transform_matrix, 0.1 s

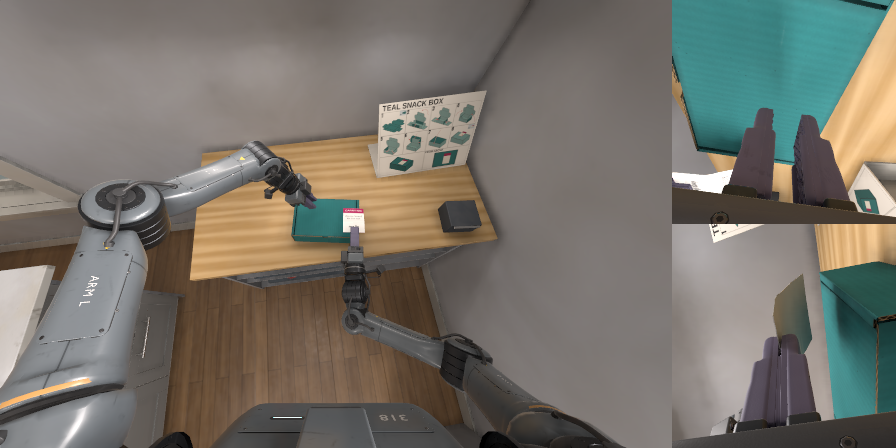R 477 -65 137, 100 -3 -6, -6 -1 -100, 0. L 583 88 145, -2 -42 -91, 100 -4 0, 18. Base. Head 0 69. Camera 216 0 875, 36 0 -93, 0 -100 0
right matrix: -0.027 -0.064 0.998 0.477 -1.000 -0.006 -0.028 -0.065 0.008 -0.998 -0.064 0.137; gripper: 0.000
left matrix: 0.035 0.999 -0.019 0.583 0.906 -0.040 -0.422 0.088 -0.422 -0.003 -0.907 0.145; gripper: 0.018
base: 0.000 0.000 0.000
head: -0.001 1.200

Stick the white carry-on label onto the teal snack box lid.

right matrix: -0.034 -0.074 0.997 0.488 -0.999 0.003 -0.034 -0.020 -0.001 -0.997 -0.074 0.134
left matrix: 0.035 0.999 -0.019 0.583 0.906 -0.040 -0.422 0.088 -0.422 -0.002 -0.906 0.145
